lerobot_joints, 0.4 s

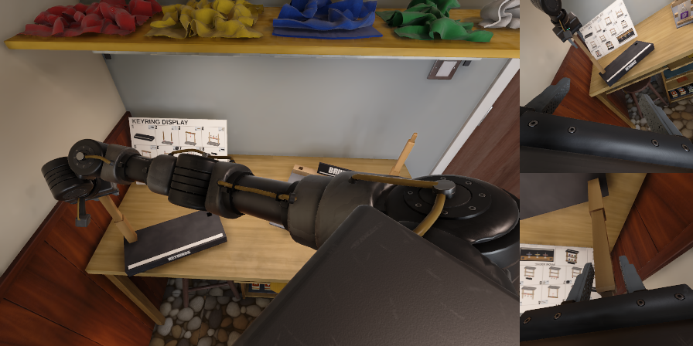R joints 64 -5 -47 40 -43 -72 102, 753 -74 256, 49 -21 -85, 39 92 -1, 41. L joints -27 34 -24 139 -5 -26 150, 342 138 268, 75 -59 -30, -59 -40 -69, 110. Torso joints 927. Base. Head -45 46. Camera 108 -57 825, 49 -49 -72, -71 -71 0
{"right_j1.pos": 64.0, "right_j2.pos": -4.9, "right_j3.pos": -47.0, "right_j4.pos": 40.3, "right_j5.pos": -42.9, "right_j6.pos": -72.0, "right_j7.pos": 101.7, "right_grip.pos": 37, "left_j1.pos": -27.2, "left_j2.pos": 34.0, "left_j3.pos": -24.1, "left_j4.pos": 139.4, "left_j5.pos": -4.9, "left_j6.pos": -26.1, "left_j7.pos": 150.2, "left_grip.pos": 100, "t1.pos": 927.2, "forward.pos": 0.0, "left.pos": 0.0, "turn_left.pos": 0.0, "pan.pos": -45.1, "tilt.pos": 45.7}

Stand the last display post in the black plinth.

{"right_j1.pos": 63.3, "right_j2.pos": -4.5, "right_j3.pos": -45.0, "right_j4.pos": 44.5, "right_j5.pos": -47.9, "right_j6.pos": -75.6, "right_j7.pos": 105.7, "right_grip.pos": 37, "left_j1.pos": -27.4, "left_j2.pos": 33.9, "left_j3.pos": -24.1, "left_j4.pos": 139.1, "left_j5.pos": -4.8, "left_j6.pos": -25.8, "left_j7.pos": 150.0, "left_grip.pos": 100, "t1.pos": 928.1, "forward.pos": -0.1, "left.pos": 0.0, "turn_left.pos": 0.0, "pan.pos": -45.1, "tilt.pos": 45.7}
